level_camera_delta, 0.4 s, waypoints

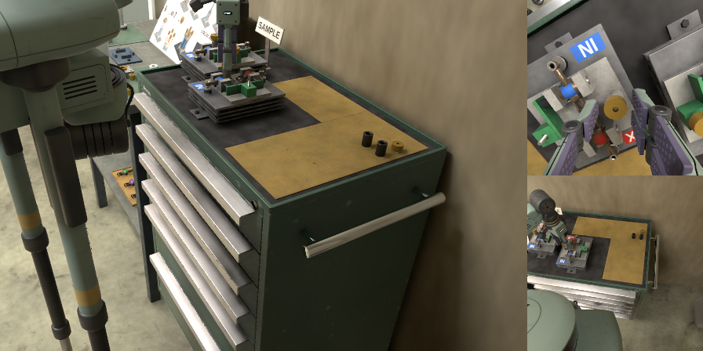R -65 442 1141, 0 100 0, -7 0 100, 37. Base. Camera 545, 3 56 83, 100 -5 0

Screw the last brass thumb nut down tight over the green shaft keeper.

R535479481500474500500 B500500500
